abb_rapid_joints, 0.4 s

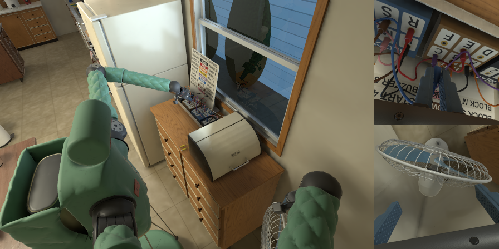R joints -19 125 26 117 122 -78 38, 621 -394 429, 0 0 -100, 0 100 0, 110. L joints 47 101 -67 115 57 -44 57, 607 734 135, 55 23 -81, -39 92 0, 10. Torso joints 734. Base. Camera 280 -584 1142, 15 72 -68, 95 -29 -9
T_ROB_R: MoveAbsJ [-18.7,125.4,26.2,117.3,121.5,-78.0,37.9], vmax, fine, tool0;
T_ROB_R: g_MoveTo 110.0;
T_ROB_L: MoveAbsJ [47.2,101.0,-66.9,115.2,56.7,-44.2,57.2], vmax, fine, tool0;
T_ROB_L: g_MoveTo 10.4;
Set_torso [733.9];
Set_base [0.0,0.0,0.0];

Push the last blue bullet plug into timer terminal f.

T_ROB_R: MoveAbsJ [-18.6,125.3,26.2,117.4,121.5,-78.1,37.9], vmax, fine, tool0;
T_ROB_L: MoveAbsJ [46.4,99.6,-73.2,114.2,35.8,-35.8,73.0], vmax, fine, tool0;
T_ROB_L: g_MoveTo 0.0;
